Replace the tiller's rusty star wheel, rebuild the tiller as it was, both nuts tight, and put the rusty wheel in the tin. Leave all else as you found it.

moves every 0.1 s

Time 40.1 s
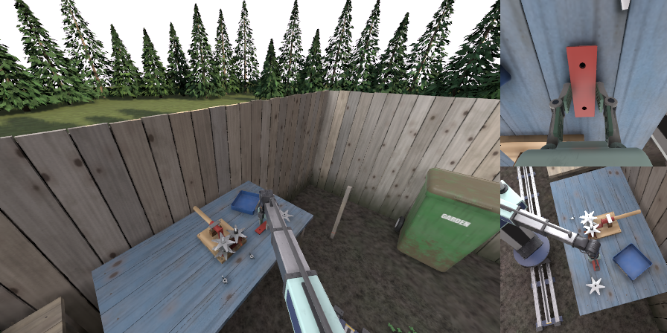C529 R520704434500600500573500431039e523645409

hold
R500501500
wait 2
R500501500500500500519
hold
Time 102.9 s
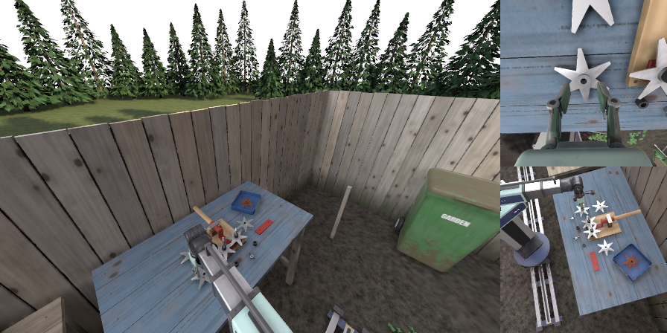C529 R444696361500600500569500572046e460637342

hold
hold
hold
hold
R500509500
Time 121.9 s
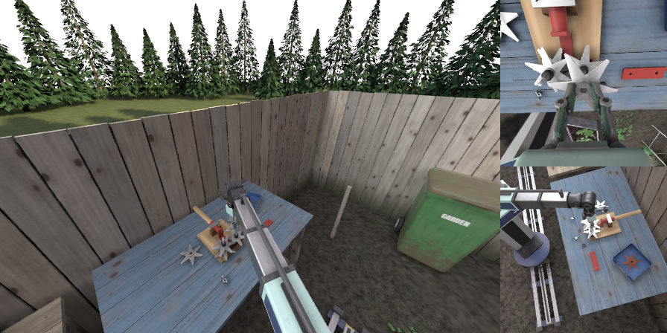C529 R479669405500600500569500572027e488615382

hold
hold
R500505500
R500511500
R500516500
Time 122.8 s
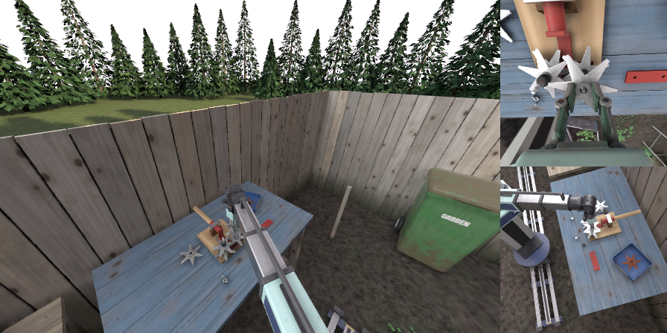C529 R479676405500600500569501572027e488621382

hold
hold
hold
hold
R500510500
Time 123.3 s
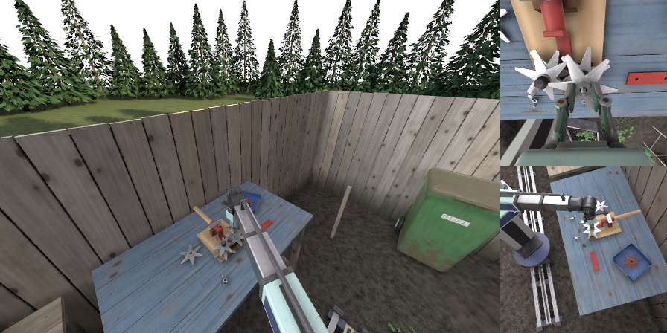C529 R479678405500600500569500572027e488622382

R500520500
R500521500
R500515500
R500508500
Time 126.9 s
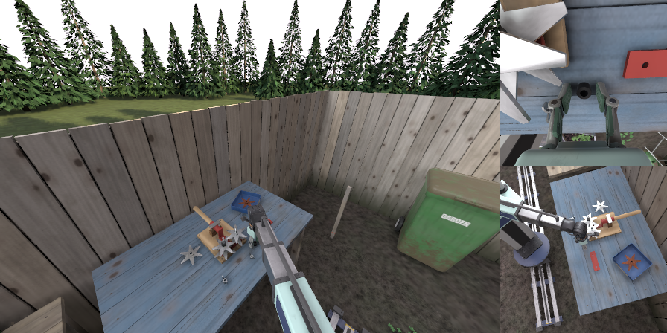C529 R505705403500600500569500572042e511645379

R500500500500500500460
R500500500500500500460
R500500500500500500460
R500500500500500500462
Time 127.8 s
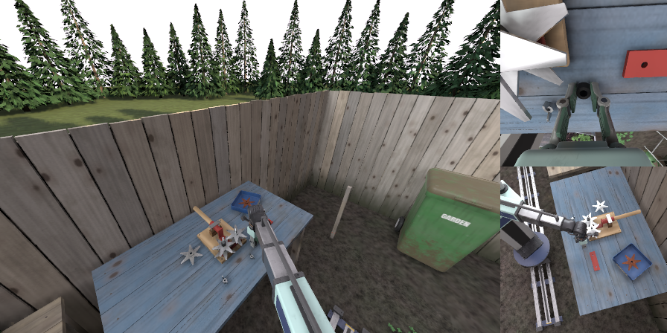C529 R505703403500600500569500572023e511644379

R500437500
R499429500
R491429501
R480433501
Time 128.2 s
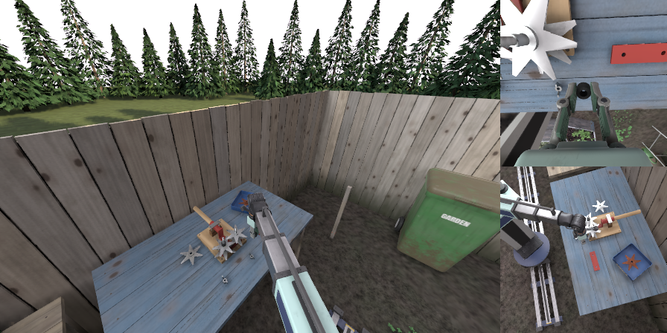C529 R504683403500600500569500572023e510627379

R462448502
R446465503
R437485504
R436499504
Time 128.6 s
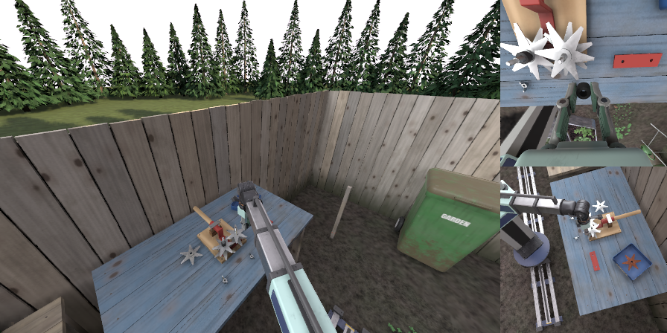C529 R491670404500600500569500572023e499615380

R453505503
hold
hold
R497501500
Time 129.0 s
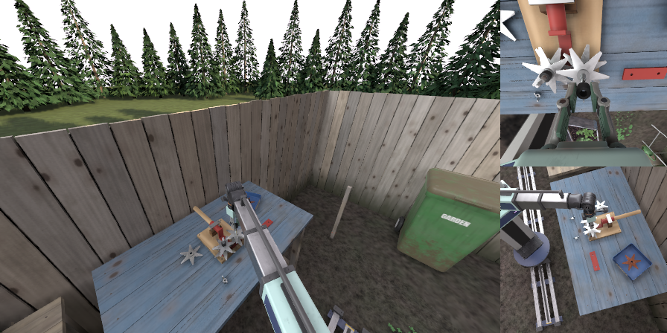C529 R479671405500600500569500572023e488616382

hold
hold
R500505500
R500511500
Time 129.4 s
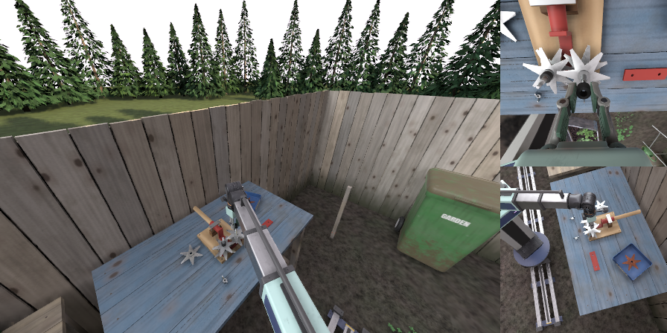C529 R479672405500600500569500572023e488617382

R500516500
R500519500
R500519500
R500518500
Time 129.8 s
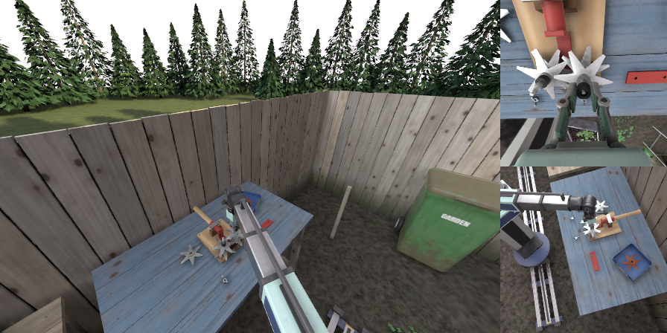C529 R479677405500600500569500572023e488621382

R500517500
R500514500
R500510500
R500507500
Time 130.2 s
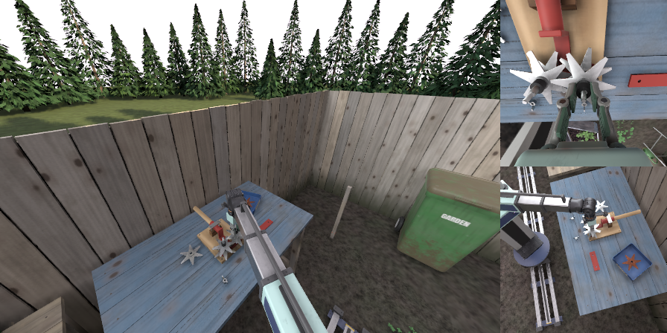C529 R479681405500600500569500572023e488625382

hold
hold
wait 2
R500500500500500500519
hold
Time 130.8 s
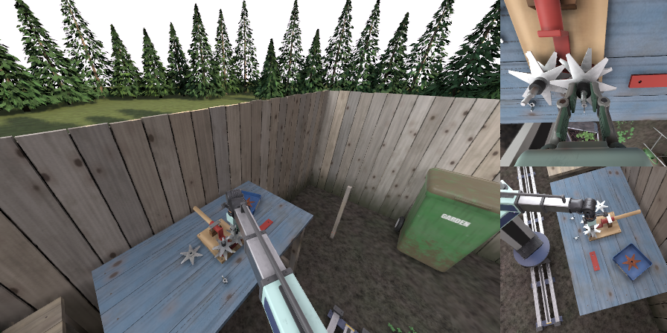C529 R479682405500600500569500572024e488626382

hold
hold
hold
hold
R500489500500500500504
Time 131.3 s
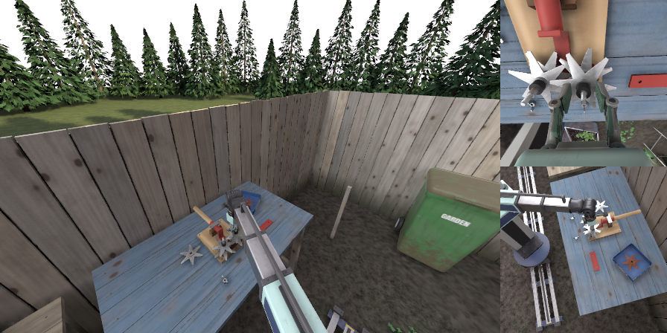C529 R479682405500600500569500572042e488626382

R500469500
R494454498
R485449495
R471464491
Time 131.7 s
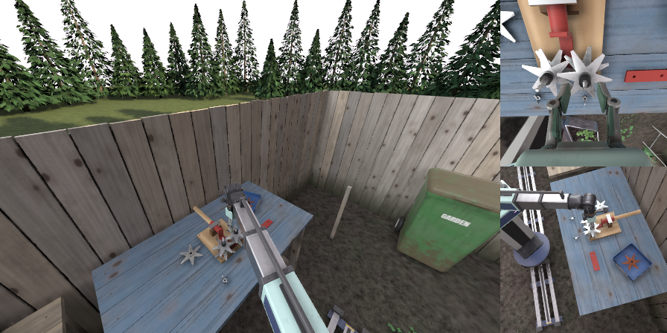C529 R478671404500600500569500572046e487617381

R458489488
R449512485
R445527483
R443533482
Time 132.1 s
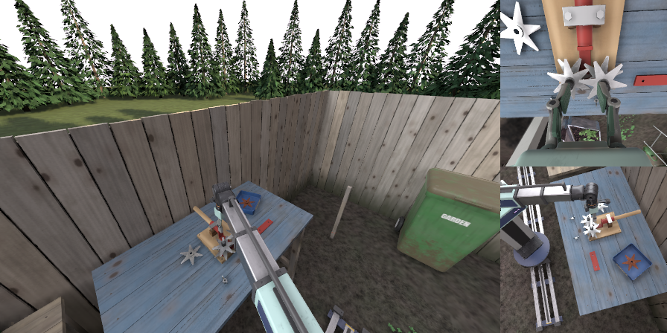C529 R464671400500600500569500572046e475616378

R443535482
R443535482
R443536482
R443536482
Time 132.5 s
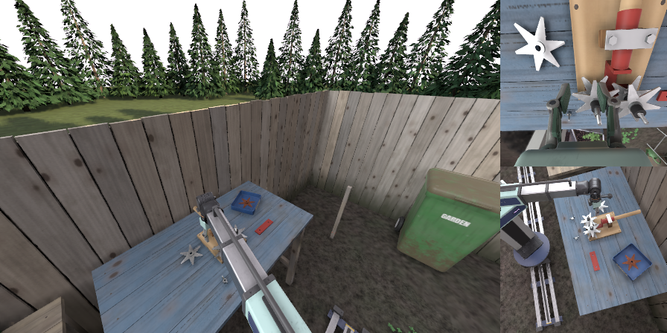C529 R446681395500600500569500572046e459625374

R442536482
R443535482
R443535482
R452530485
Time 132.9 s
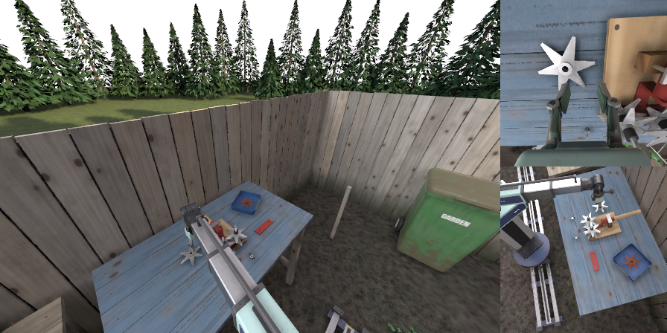C529 R428692389500600500569500572046e444635370

R468520490
hold
hold
hold
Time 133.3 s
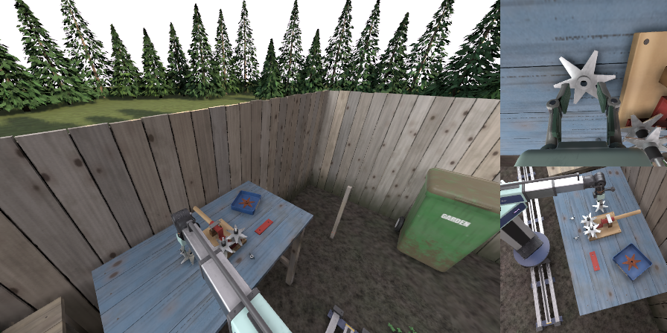C529 R420697387500600500569500572046e437639368

hold
hold
R500508501
R500515501
R500517501
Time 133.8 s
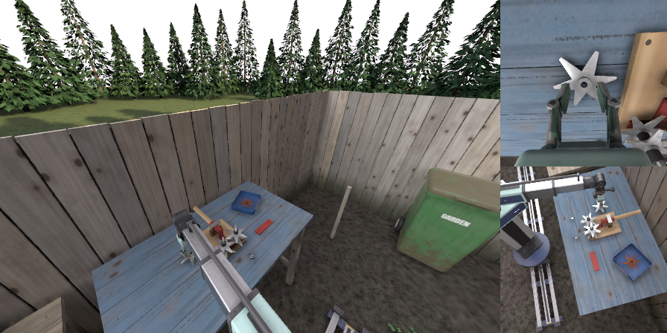C529 R420699387500600500569500572046e437641368

R500513500
hold
hold
hold
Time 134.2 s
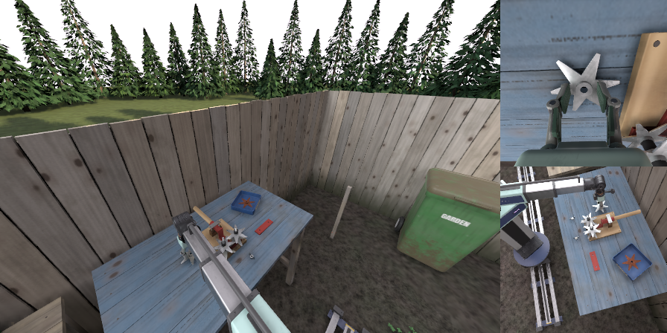C529 R420702387500600500569500572046e437644368

R500500500500500500460
R500500500500500500460
R500500500500500500460
R500500500500500500460
R500500500500500500475
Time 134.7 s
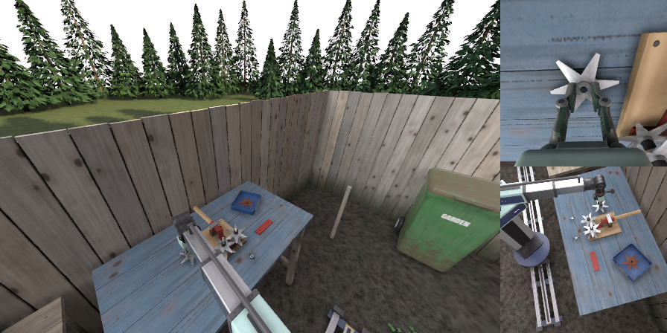C529 R420702387500600500569500572025e437644368

hold
R500488500
R500466500
R500443500
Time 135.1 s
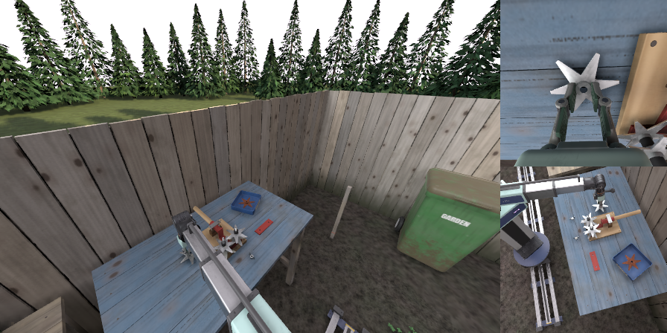C529 R420699387500600500569500572026e437641368

R502429500
R511428501
R527436502
R545450503
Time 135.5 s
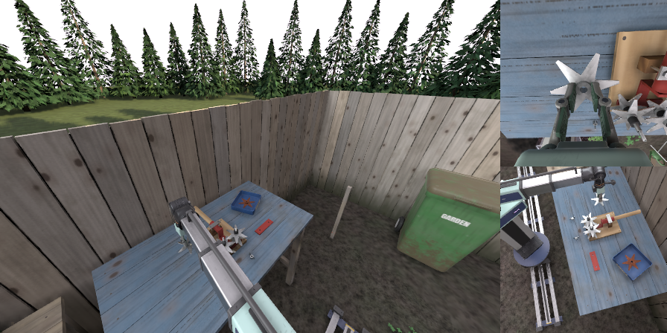C529 R423678387500600500569500572026e439623368

R560466503
R570479504
R575486504
R576491504
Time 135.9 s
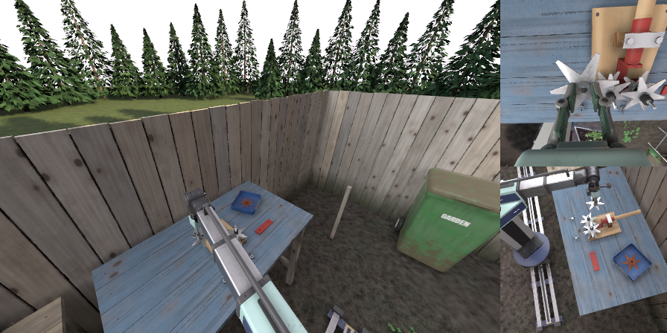C529 R443669388499600500569501572026e457615368

R574497504
R561500503
R540501502
hold
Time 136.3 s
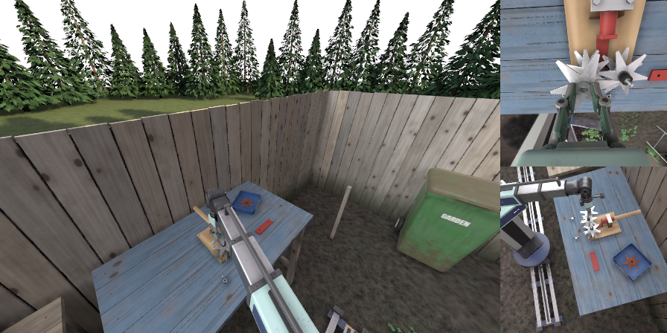C529 R463669389499600500569501572026e475615368

R506500500
hold
hold
R500505500
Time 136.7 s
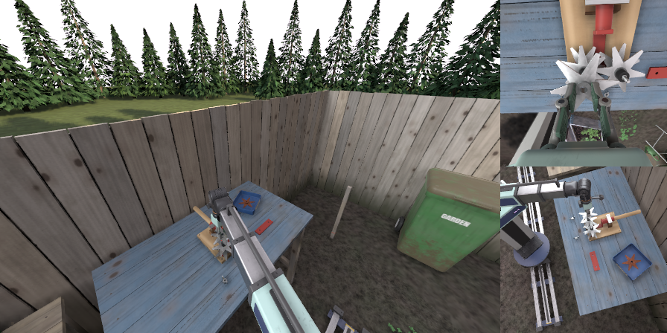C529 R464669389500600500569500572026e476615368

R501511500
R501516500
R501519500
R500519499
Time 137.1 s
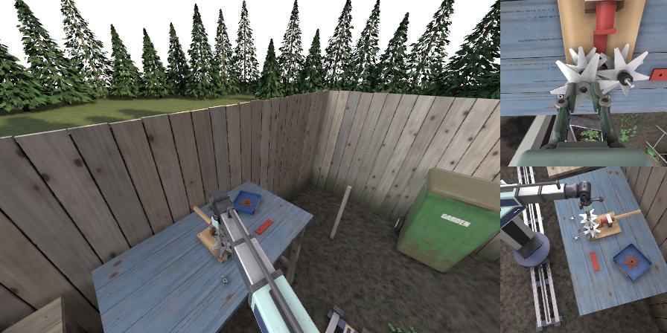C529 R465674389500600500569500572026e476618368

R500518499
R500515500
R500513500
R500510500
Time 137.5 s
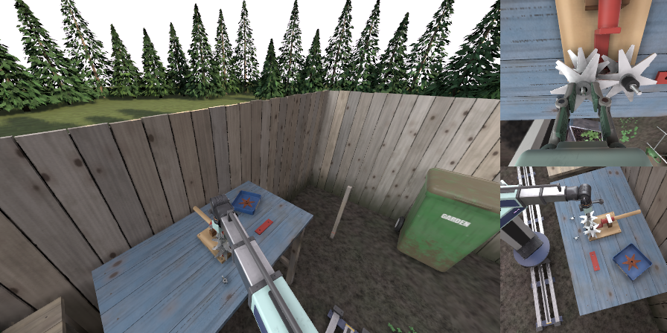C529 R465679389500600500569500572026e476623367

R500507500
hold
hold
hold
R500501500500500500520
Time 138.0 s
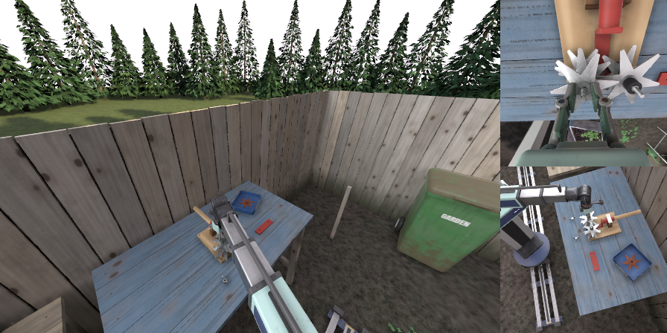C529 R464680389500600500569500572026e476624367

hold
hold
hold
R501488501500501500513
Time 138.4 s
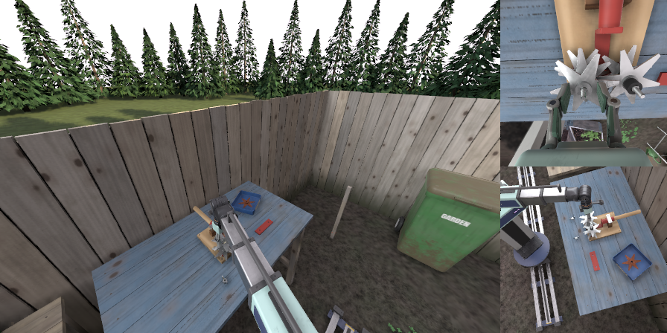C529 R465680389500600500569500572049e476624367

R503468503500503500500
R513458511500510500500
R528463522500522500500
R542480533500533500500
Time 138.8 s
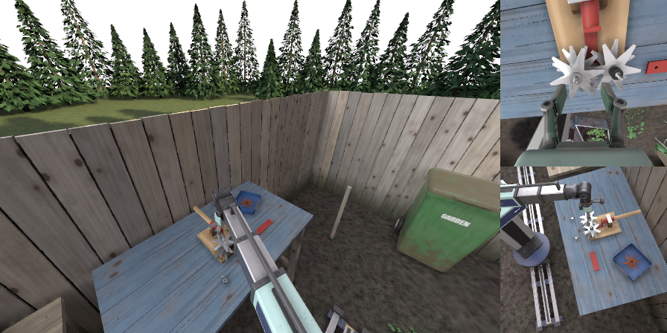C529 R469669393500600500578500563059e479616370

R551497540500541500500
R555507544500544499500
R556512545500546499500
R557514545500546499500
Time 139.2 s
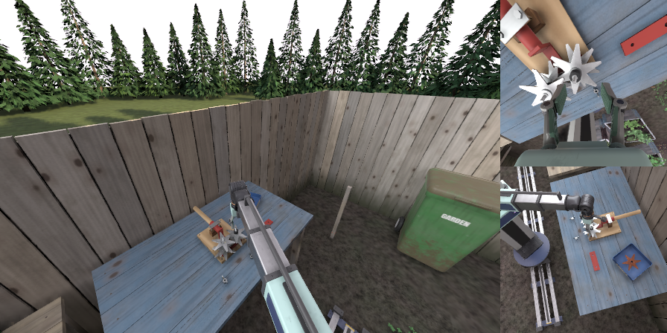C529 R486671406500600500598500521059e492616381

R557515545500546500500
R557515545500546500500
R557515545500546500500
R556516545500545499500
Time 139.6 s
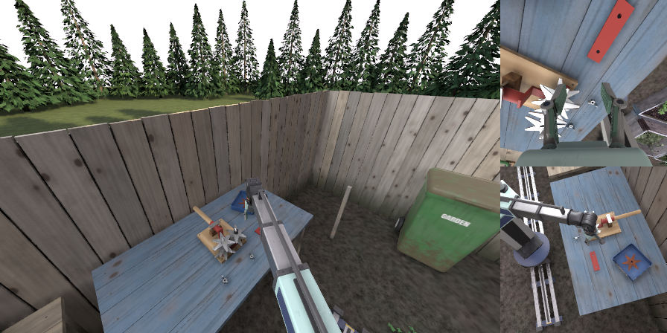C529 R503675420500600499596500472059e507620395

R555519544500544499500
R549528539500539499500
R538541530501531500500
R526552519501521500500
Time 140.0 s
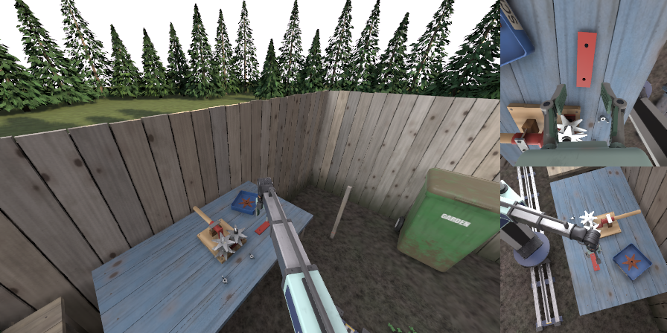C529 R518685432500600499577500436059e520626407

R513558510
R506550504
R502533501
hold
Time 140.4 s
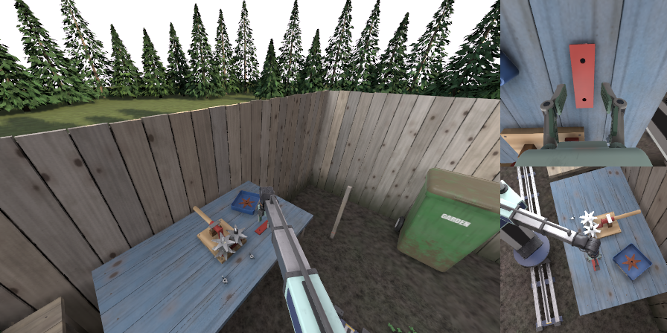C529 R520699433500600500573500431059e524640409

R500505500
hold
hold
hold
R500508500
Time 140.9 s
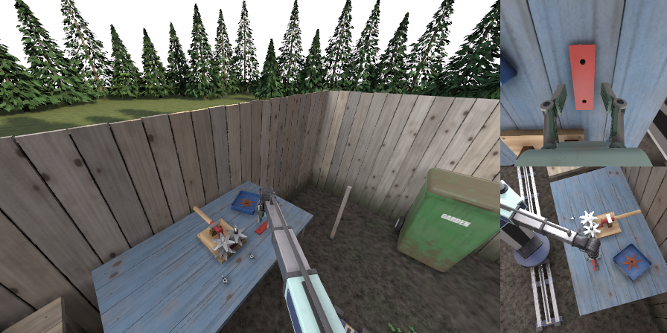C529 R520700434500600500573500431059e523641409

R500516500
R500517500
R500513500
hold
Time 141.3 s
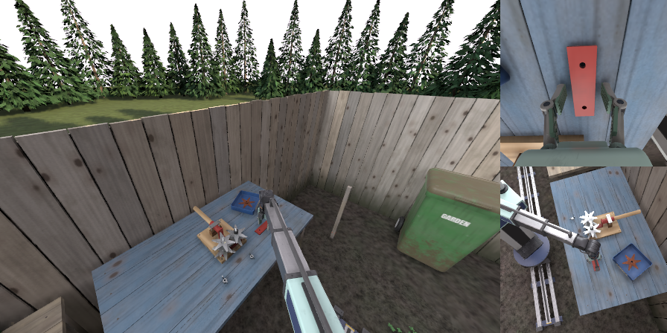C529 R520704434500600500573500431059e523645409

hold
hold
R500501500500500500460
R500500500500500500460
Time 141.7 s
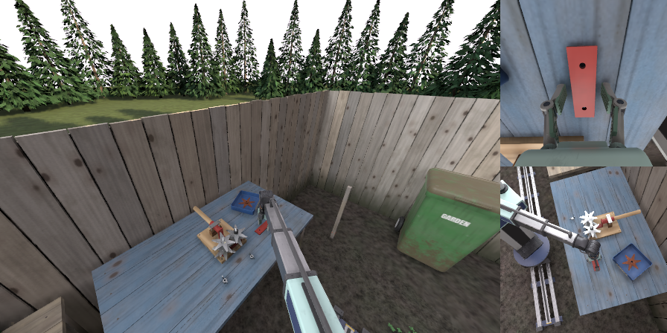C529 R520705434500600500573500431057e523646409

R500500500500500500460
R500500500500500500460
R500500500500500500490
R500500500500500500490
R500488500500500500490
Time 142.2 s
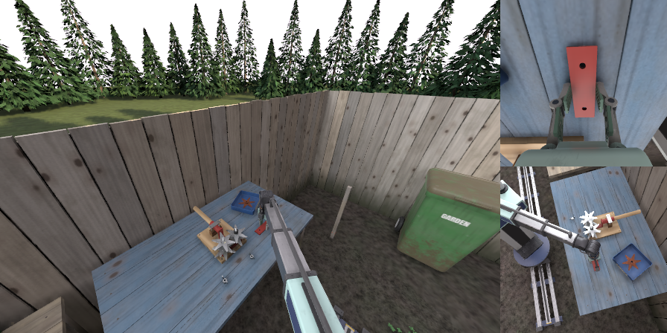C529 R520705434500600500573500431039e523646409

R500467500
R500446500
R500432500
R496429497
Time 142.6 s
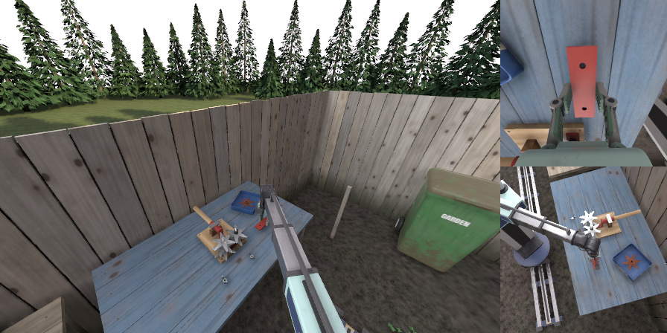C529 R520692434500600500573500431039e523634409

R489431493
R477442483
R464460472
R453477463
